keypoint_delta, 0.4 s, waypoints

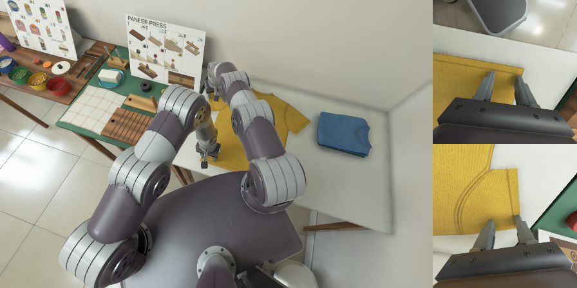R -12 847 691, -5 98 20, -97 0 -24, 44. L -33 843 335, 0 100 1, -95 0 32, 44. Base. Camera 869, 0 90 43, 100 0 0

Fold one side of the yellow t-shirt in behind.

R500506502499500499499499499 L500505500499500500499500499 B500500501
